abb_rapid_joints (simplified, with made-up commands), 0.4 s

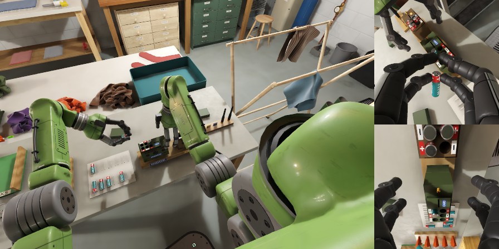R joints 7 -10 68 56 131 150 -54, 517 -200 993, 4 20 -98, -98 17 0, 100, tips 18 -58 147, 18 58 147, -18 58 146, -18 -58 146. L joints -8 28 52 16 99 -135 14, 558 -52 1053, -32 -68 -66, -65 66 -37, 0, tips 18 9 144, 18 -6 144, -18 -13 146, -18 13 146. Torso joints 782. Base. Camera 101 -41 1622, 52 -34 -79, -54 -84 0
T_ROB_R: MoveAbsJ [7.3,-9.7,68.3,56.4,131.2,150.2,-53.9], v10, fine, tool0;
T_ROB_R: g_MoveTo 100.2;
T_ROB_R: Set_thumb [18.5,-58.0,146.9];
T_ROB_R: Set_index [18.4,58.2,146.7];
T_ROB_R: Set_middle [-18.4,57.8,146.5];
T_ROB_R: Set_ring [-18.4,-57.8,146.5];
T_ROB_L: MoveAbsJ [-8.1,27.9,52.4,15.6,99.0,-135.2,13.6], v10, fine, tool0;
T_ROB_L: g_MoveTo 0.0;
T_ROB_L: Set_thumb [18.4,9.3,144.1];
T_ROB_L: Set_index [18.4,-6.4,143.9];
T_ROB_L: Set_middle [-18.4,-13.0,146.1];
T_ROB_L: Set_ring [-18.4,12.8,146.2];
Set_torso [781.6];
Set_base [0.0,0.0,0.0];

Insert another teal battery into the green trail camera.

T_ROB_R: MoveAbsJ [7.2,-9.5,68.2,56.2,131.1,150.1,-53.9], v10, fine, tool0;
T_ROB_R: g_MoveTo 100.4;
T_ROB_R: Set_thumb [18.5,-58.1,146.9];
T_ROB_R: Set_index [18.4,58.4,146.6];
T_ROB_R: Set_middle [-18.4,58.4,146.9];
T_ROB_R: Set_ring [-18.4,-58.0,146.4];
T_ROB_L: MoveAbsJ [-5.2,11.7,59.9,18.0,109.3,-119.8,19.2], v200, fine, tool0;
T_ROB_L: Set_thumb [18.4,9.2,144.1];
T_ROB_L: Set_index [18.4,-5.9,143.7];
T_ROB_L: Set_middle [-18.4,-5.9,143.7];
T_ROB_L: Set_ring [-18.4,5.6,143.7];
